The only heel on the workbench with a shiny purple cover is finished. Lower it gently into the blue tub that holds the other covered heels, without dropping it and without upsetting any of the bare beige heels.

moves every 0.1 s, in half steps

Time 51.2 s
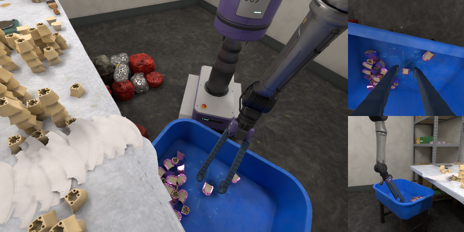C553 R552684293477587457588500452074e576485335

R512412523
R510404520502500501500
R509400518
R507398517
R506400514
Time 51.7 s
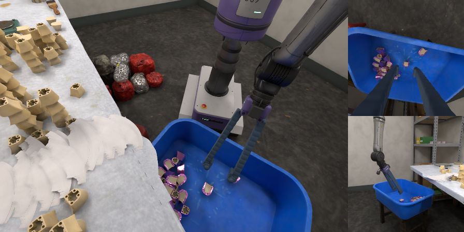C553 R555658298477587457588500453074e578460335

R505408510
R504416508500502500500
R502430507
R501446504499500502500
R500470500
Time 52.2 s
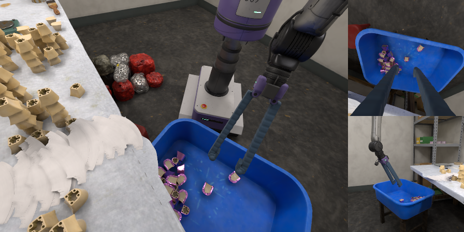C553 R555640300476587457588500452074e579441338

hold
R500496500
hold
hold
hold
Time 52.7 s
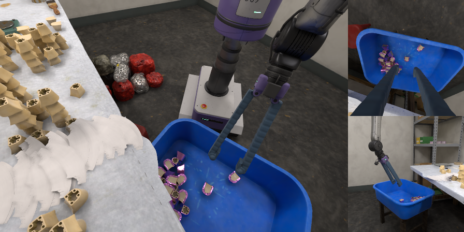C553 R555640299476587457588500452074e580440338

hold
hold
hold
hold
hold
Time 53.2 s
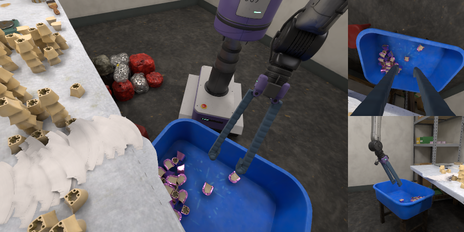C553 R555640299476587457588500452074e580440338

done
